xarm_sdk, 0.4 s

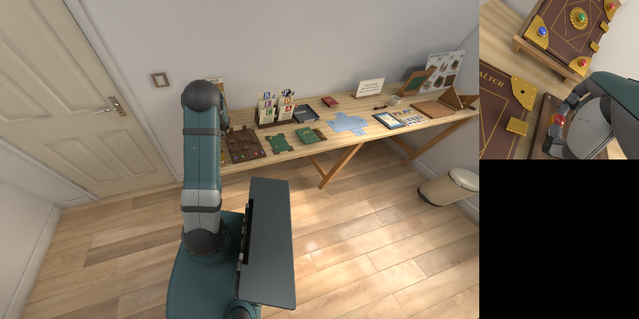R 148 -600 93, 0 0 -100, 12 -99 0, 6, tips 18 31 106, 18 61 108, 7 45 63. Base. Head -82 52. Camera -49 98 774, 9 -61 -79, -99 -14 0
arm.set_servo_cartesian([147.5, -599.9, 93.2, -179.9, 0.0, 6.9])
arm.set_gripper_position(56)
arm.move_thumb(18.0, 31.4, 106.4)
arm.move_index(17.9, 61.0, 108.2)
arm.move_middle(6.6, 44.6, 63.1)
base.move(0.0, 0.0, 0.0)
head.move(-81.9, 51.9)

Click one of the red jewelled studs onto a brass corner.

arm.set_servo_cartesian([209.0, -624.7, 82.2, -180.2, 0.0, 11.9])
arm.set_gripper_position(0)
arm.move_thumb(18.6, 39.9, 101.9)
arm.move_index(20.0, 49.9, 102.6)
arm.move_middle(6.6, 44.7, 63.1)
head.move(-81.8, 51.9)
